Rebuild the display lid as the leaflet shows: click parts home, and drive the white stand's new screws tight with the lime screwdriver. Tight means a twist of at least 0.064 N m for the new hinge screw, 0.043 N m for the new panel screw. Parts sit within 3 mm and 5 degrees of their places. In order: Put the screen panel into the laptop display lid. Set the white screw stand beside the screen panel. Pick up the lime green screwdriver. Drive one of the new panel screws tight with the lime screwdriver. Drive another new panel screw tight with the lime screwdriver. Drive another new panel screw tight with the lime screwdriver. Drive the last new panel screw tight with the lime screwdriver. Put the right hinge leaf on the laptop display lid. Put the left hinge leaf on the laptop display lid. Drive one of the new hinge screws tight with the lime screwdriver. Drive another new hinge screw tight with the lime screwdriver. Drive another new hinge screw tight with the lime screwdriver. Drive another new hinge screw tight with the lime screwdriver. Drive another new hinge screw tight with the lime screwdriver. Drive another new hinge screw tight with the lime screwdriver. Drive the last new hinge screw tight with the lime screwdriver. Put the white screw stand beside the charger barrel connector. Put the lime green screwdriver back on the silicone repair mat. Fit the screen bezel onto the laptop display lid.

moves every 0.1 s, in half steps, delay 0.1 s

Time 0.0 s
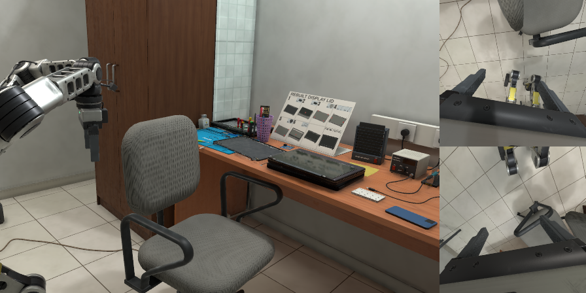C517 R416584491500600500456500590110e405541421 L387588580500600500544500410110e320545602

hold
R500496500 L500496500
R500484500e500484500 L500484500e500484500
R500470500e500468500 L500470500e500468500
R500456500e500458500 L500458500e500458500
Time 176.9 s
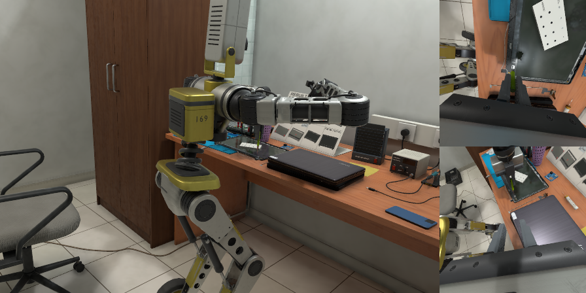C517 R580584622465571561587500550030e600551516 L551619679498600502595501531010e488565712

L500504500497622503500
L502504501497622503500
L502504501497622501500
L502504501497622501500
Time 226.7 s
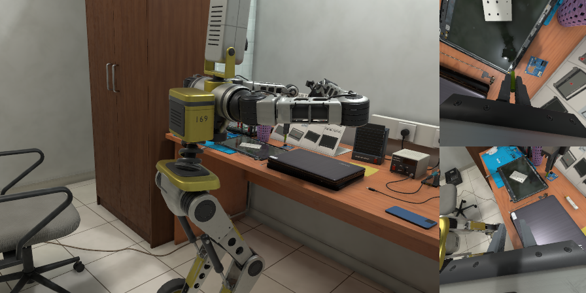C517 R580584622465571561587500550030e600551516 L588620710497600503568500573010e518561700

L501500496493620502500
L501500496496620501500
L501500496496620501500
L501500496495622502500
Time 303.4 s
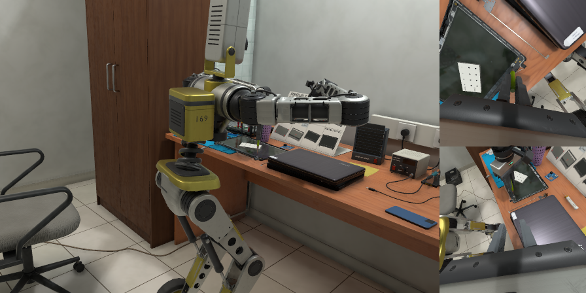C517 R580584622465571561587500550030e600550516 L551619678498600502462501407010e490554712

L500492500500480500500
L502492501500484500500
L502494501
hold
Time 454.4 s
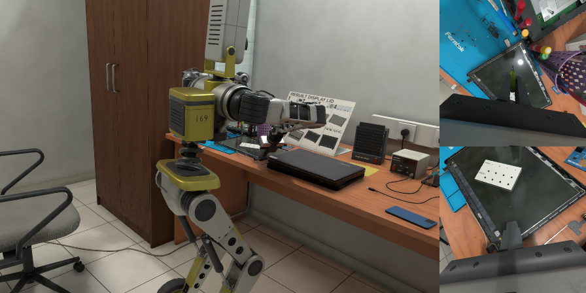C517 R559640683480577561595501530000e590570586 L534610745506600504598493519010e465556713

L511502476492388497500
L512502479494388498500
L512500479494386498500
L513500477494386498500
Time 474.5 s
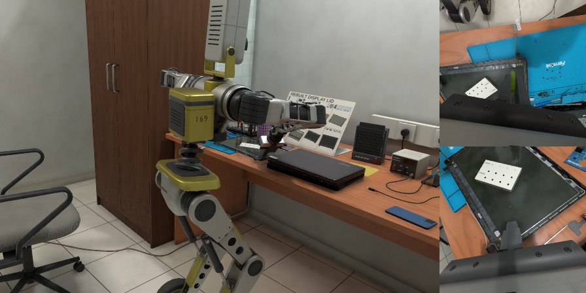C517 R559640683480577561595501530000e589570586 L509617723498600502484498599010e440556705

L499504502497622503500
L500504500497624501500e500504500
L500504500497624501500
L499504502497622503500
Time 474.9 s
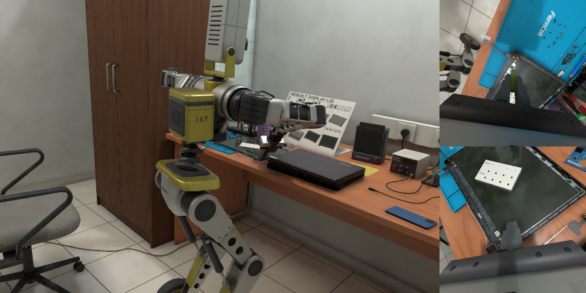C517 R559640683480577561595501530000e590571586 L509617724498600502567500574010e440557705

L499504502497622503500
L499504502497624503500
L500504500497624501500
L500504500497622501500
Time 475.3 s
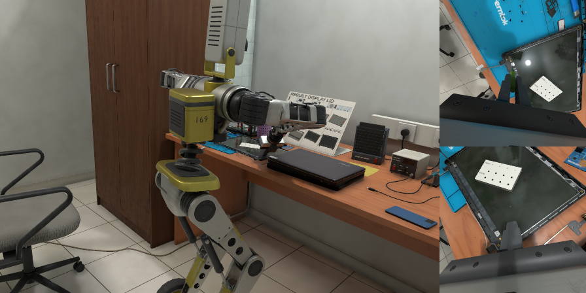C517 R559640683480577561595501530000e590571586 L509617724498600502600502493010e440556705

L502504501497622503500
L502504501497624503500
L500504500497616501500
L500504500500572500500
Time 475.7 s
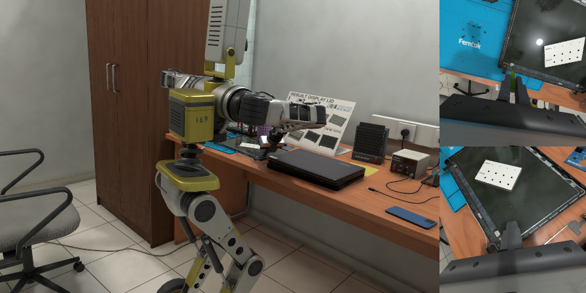C517 R559640683480577561595501530000e590571586 L509617724498600501557502418010e440557705

L500504500500528500500
hold
hold
L500500500
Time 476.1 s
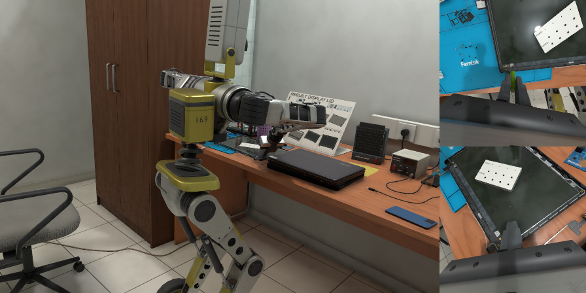C517 R559640683480577561595501530000e590571586 L509617724498600502539502408010e440556705

L500494500500492500500
L500494500502450501500
L499498502503406499500
L499500502503386499500
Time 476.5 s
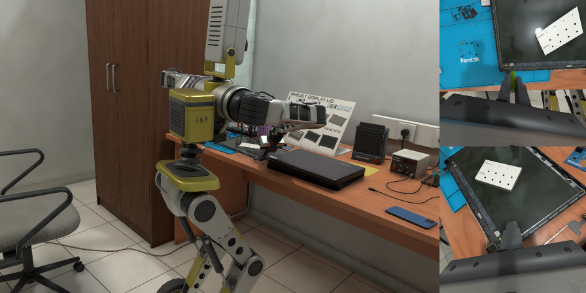C517 R559640683480577561595501530000e590571586 L509616724498600502560503420010e440556705

L500500500503380497500
L500500500503380497500
L500500500501380496500
L500500500501378498500
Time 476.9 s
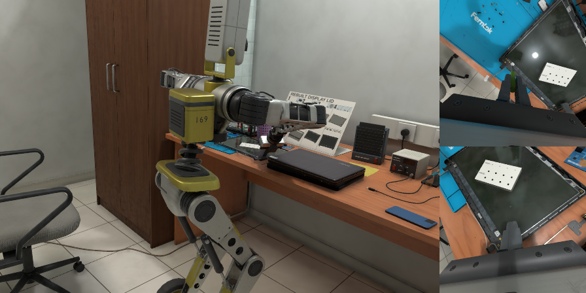C517 R559640683480577561595501530000e590571586 L509616724498600502600502497010e440556705

L500500500503378499500
L500500500503380499500
L500500500503380497500
L500502500503380497500
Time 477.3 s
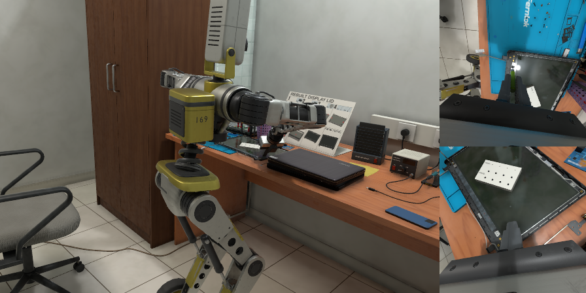C517 R559640683480577561595501530000e590571586 L508616724498600501565500576010e440556705

L500502500503380499500
L500500500503380499500
L500500500503378499500
L500500500503378497500
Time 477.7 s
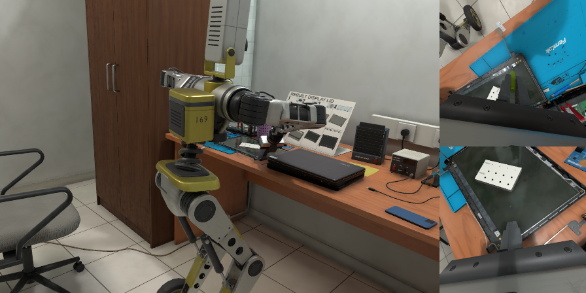C517 R559640683480577561595501530000e590571586 L508616723498600502481498598010e440556705

L503500499503380497500
L503500499503380499500
L500500500503380499500
L499500502503380499500
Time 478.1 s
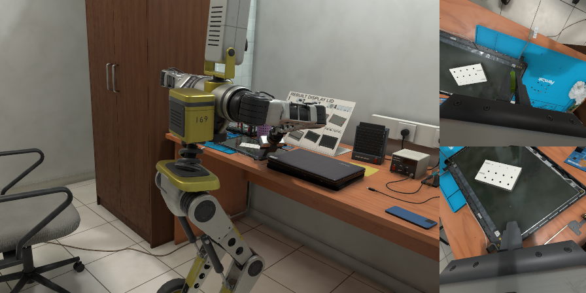C517 R559640683480577561595501530000e590571586 L509616723498600502411497546010e440556705

L502500501503380499500
L502502501503378497500
L502502501503378497500
L500500500501380498500
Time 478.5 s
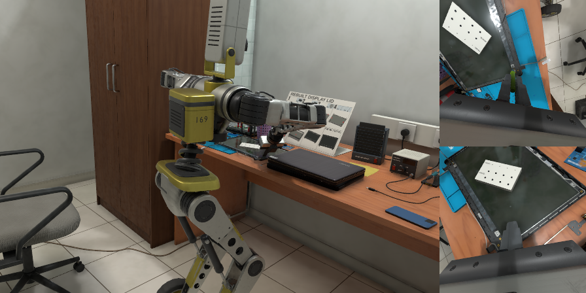C517 R559640683480577561595501530000e590571586 L509617724498600502409499458010e440556705

L500500500501380498500
L499500502503380499500
L499502502503388499500
L499506502503428499500
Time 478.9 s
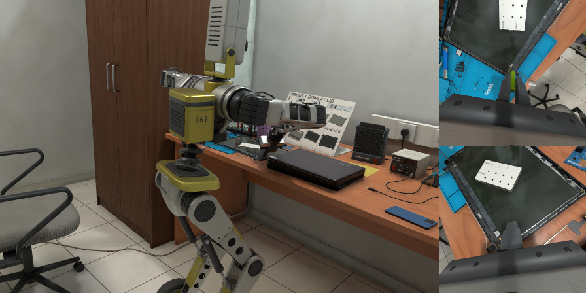C517 R559640683480577561595501530000e590571586 L509616724498600502475501403010e440556705

L500508500
L500506500
L500504500498508499500
L500504500497550501500
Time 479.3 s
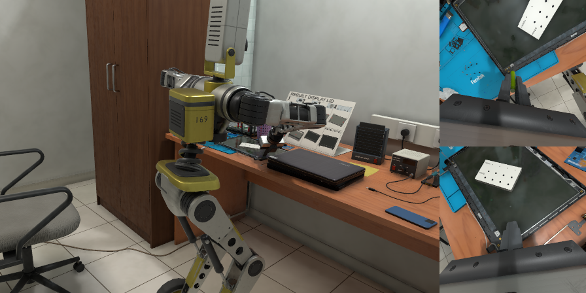C517 R559640683480577561595501530000e590571586 L509617724498600502496502400010e440556705

L501504498497596501500
L501504498497618503500
L501504498497622503500
L500504500497622503500
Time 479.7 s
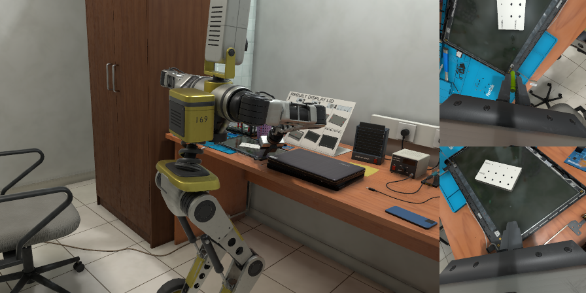C517 R559640683480577561595501530000e590571586 L509617724498600502434500425010e440556705

L500504500497624503500
L500504500497624503500
L498504499497622501500
L498504499497622501500
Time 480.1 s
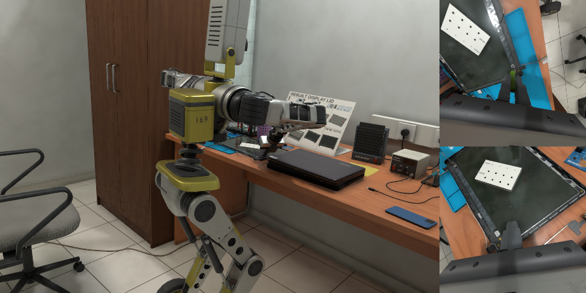C517 R559640683480577561595501530000e590571586 L509617723498600502400498506010e440556705

L498504499497624503500
L500504500497624503500
L499504502497622503500
L499504502497622503500
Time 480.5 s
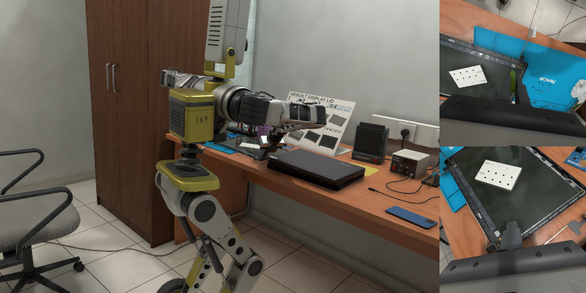C517 R559640683480577561595501530000e590571586 L509617723498600502442497582010e440556705

L499504502497622503500
L499504502497624503500
L497504501497624501500
L499504502497622501500
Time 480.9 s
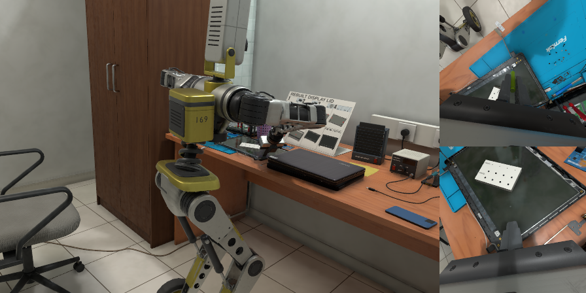C517 R559640683480577561595501530000e590571586 L509617724498600502528499596010e440555705

L499504502497622503500
L499504502499624504500
L499504502497624501500
L499504502497622501500
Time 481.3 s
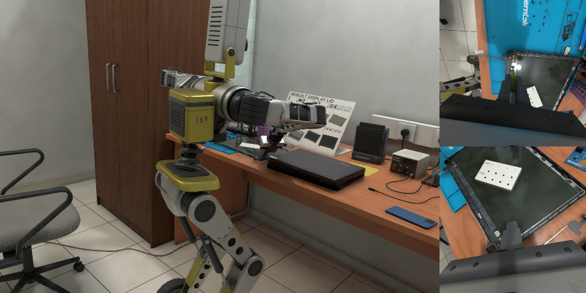C517 R559640683480577561595501530000e590571586 L509617724498600502593501537010e440555705

L501504503499622504500
L502504501499622504500
L502504501497622501500
L500504500497624501500
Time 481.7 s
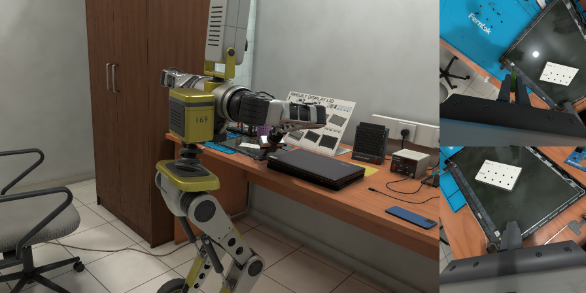C517 R559640683480577561595501530000e590571586 L509617724498600502587503451010e440556705

L502504501497616501500
L502504501497574501500
hold
L500504500500506500500
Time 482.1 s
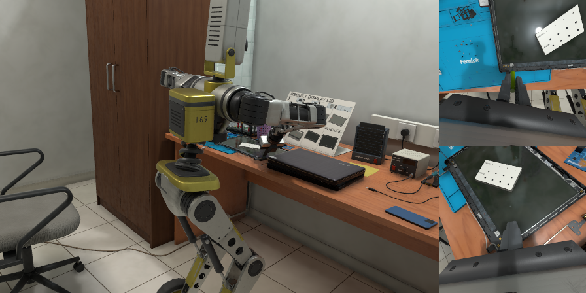C517 R559640683480577561595501530000e590571586 L509617724498600502539502408010e440556705

hold
hold
L500500500
L500494500500492500500
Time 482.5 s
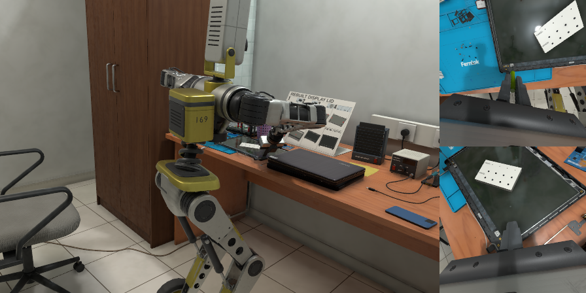C517 R559640683480577561595501530000e590571586 L509617724498600502539502408010e440556705

L501494503501450498500
L501496503503406499500
L500500500503386499500
L498502499503380499500
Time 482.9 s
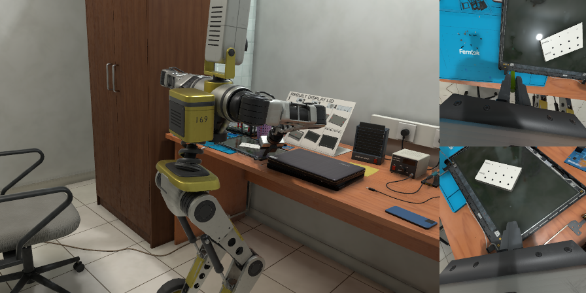C517 R559640683480577561595501530000e590571586 L509616724498600502576503435010e440556705

L498500499503378497500
L500500500503380497500
L500500500503380499500
L500502500501380498500
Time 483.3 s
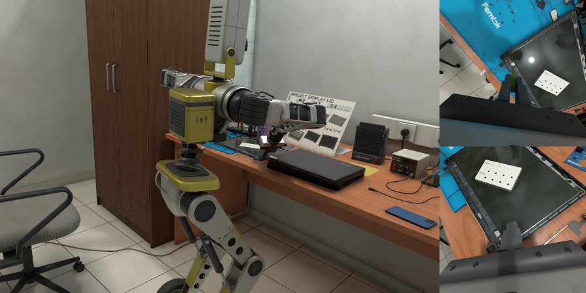C517 R559640683480577561595501530000e590571586 L508616724498600502598502519010e440555705

L500500500503380497500
L500500500503378497500
L500500500503378497500
L500500500503380499500
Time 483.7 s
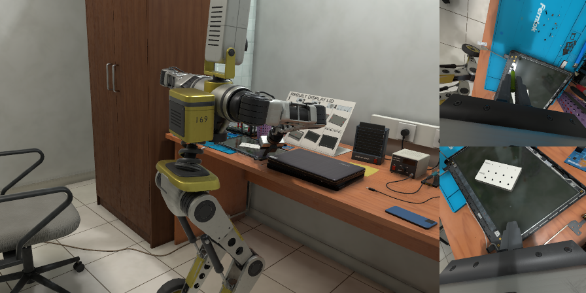C517 R559640683480577561595501530000e590571586 L508617724498600502546499589010e440555705

L503500499503380499500
L503502499503380497500
L500500500503380497500
L500500500503380499500
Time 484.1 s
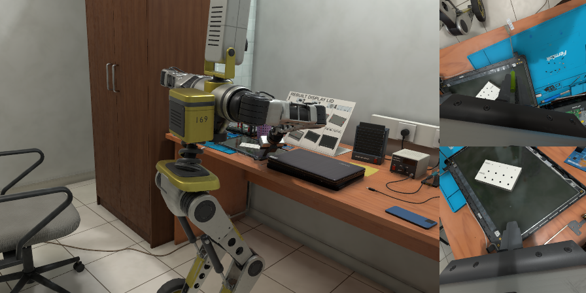C517 R559640683480577561595501530000e590571586 L509617723498600502459497591010e440555705

L500500500503378499500
L502502501503378499500
L502500501503380497500
L500500500503380497500
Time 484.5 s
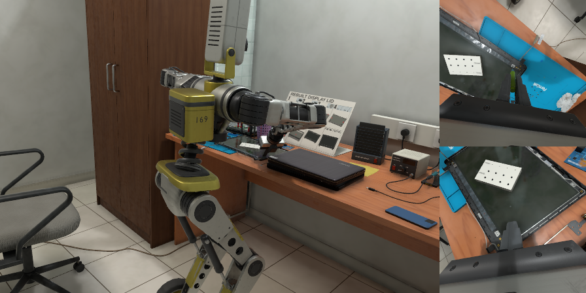C517 R559640683480577561595501530000e590571586 L509617723498600502403497524010e440555705

L499500502503380499500
L502500501501380498500
L502500501503380497500
L499500502503378497500
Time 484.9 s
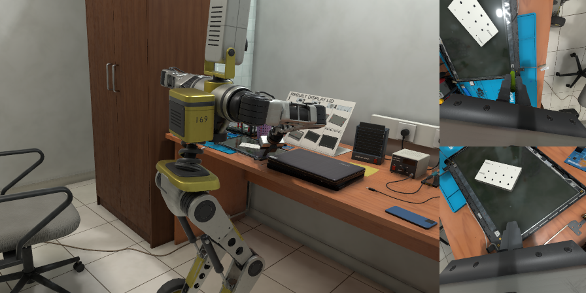C517 R559640683480577561595501530000e590571586 L509616723498600502420499439010e440555705

L499502502503378499500
L500504500501388498500
L500506500501430498500
L499506502500474500500
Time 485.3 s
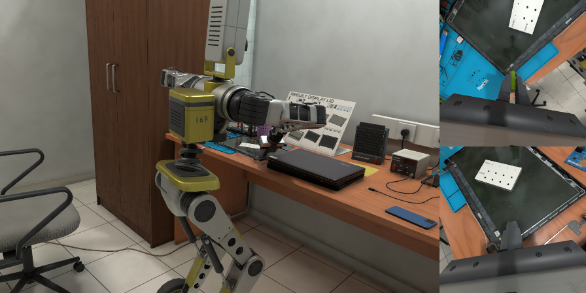C517 R559640683480577561595501530000e590571586 L509617724498600502491502400010e440555705

L500506500
L500504500500508500500
L500504500500550500500
L500504500497596501500
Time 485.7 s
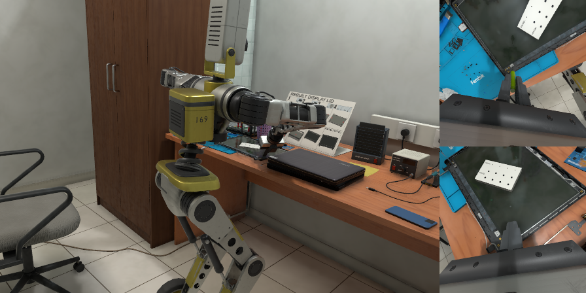C517 R559640683480577561595501530000e590571586 L509617724498600502490502401010e440555705

L500504500497618503500
L500504500497622503500
L500504500497624503500
L500504500497624501500
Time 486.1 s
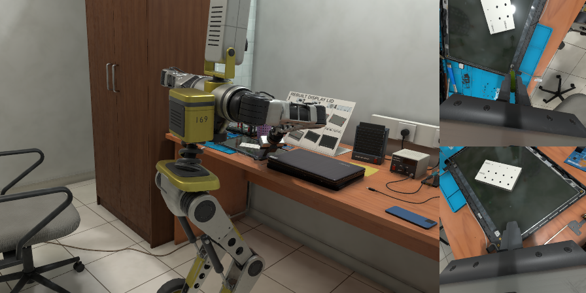C517 R559640683480577561595501530000e590571586 L509617724498600502419499442010e440555705

L500504500497622501500
L500504500497622501500
L500504500497624503500
L500504500497624501500
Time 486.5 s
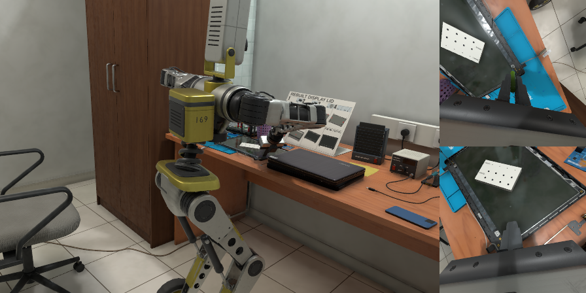C517 R559640683480577561595501530000e590571586 L509617723498600502404498528010e440555705

L498504499497622501500
L500504500497622501500
L500504500497624503500
L499504502497624503500
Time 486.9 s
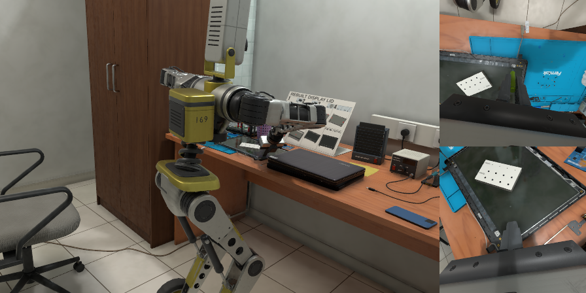C517 R559640683480577561595501530000e590571586 L509617723498600502462498592010e440555705

L499504502497622501500
L499504502497622501500
L500504500497624503500
L500504500497624503500
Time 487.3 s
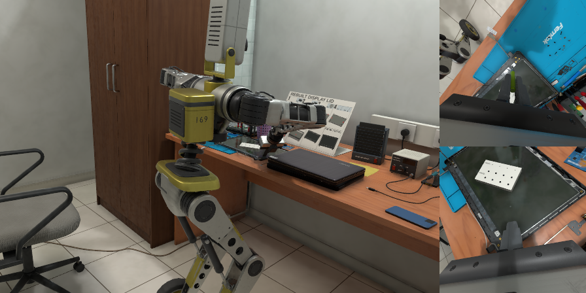C517 R559640683480577561595501530000e590571586 L508617724498600502549499587010e440554705

L500504500497622503500
L499504502497622501500
L499504502497624503500
L499504502497624503500
